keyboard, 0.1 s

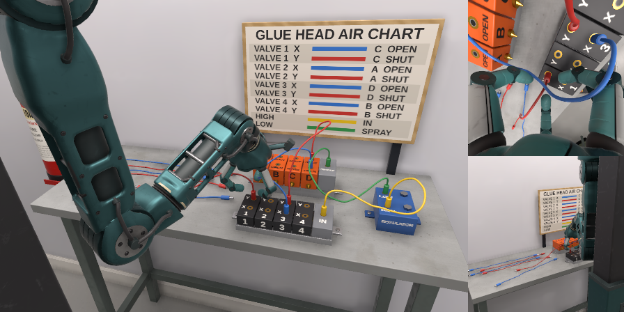R 24 458 654, 5 98 17, -40 17 -90, 44, tips 0 -31 137, 26 15 137, -26 15 136. Base. Camera 534, -3 48 87, 100 5 0

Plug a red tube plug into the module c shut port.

> a8 r10 w3 i1 q2 l1 z2
